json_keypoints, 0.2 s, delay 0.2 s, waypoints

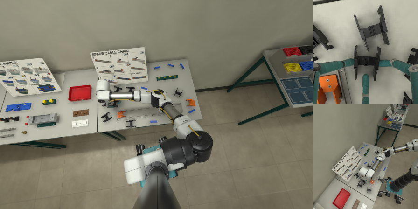R 538 195 24, 0 0 -100, 68 -74 0, 44, tips 0 -34 199, 27 22 199, -15 9 196. Base. Camera 35 -18 1095, 34 -10 -93, -28 -96 0
{"arm": {"points": [537.9, 194.6, 143.8, 515.8, 218.4, 23.8, 559.4, 170.9, 23.7], "thumb": [0.0, -33.5, 198.8], "index": [27.4, 21.6, 199.3], "middle": [-15.2, 8.7, 195.7]}, "base": [0.0, 0.0, 0.000]}

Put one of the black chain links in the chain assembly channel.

{"arm": {"points": [537.8, 195.4, 151.3, 521.3, 213.4, 31.2, 554.7, 176.9, 31.4], "thumb": [0.0, -22.2, 196.3], "index": [15.7, 5.2, 196.3], "middle": [-14.8, 8.4, 195.7]}}
